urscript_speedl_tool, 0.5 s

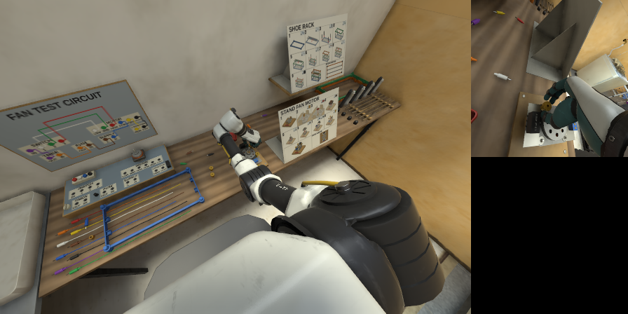R 82 660 543, 0 100 0, 99 0 12, 23, tips 15 28 124, 24 66 125, 6 66 125, -9 40 65, -21 39 59. Base. Head -29 55. Camera 1553, 0 82 57, 100 0 0

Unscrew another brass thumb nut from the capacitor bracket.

speedl(in_tool([0.000, -0.001, 0.001, 0.00, 0.00, -0.54]), a=5)
rq_move(239)
set_thumb([0.002, 0.033, -0.008])
set_index([-0.004, -0.019, -0.004])
set_middle([0.000, -0.018, -0.006])
set_ring([0.000, 0.002, -0.001])
set_little([0.000, 0.000, -0.002])
set_base([0.000, 0.000, 0.000])
set_head([0.00, 0.00])
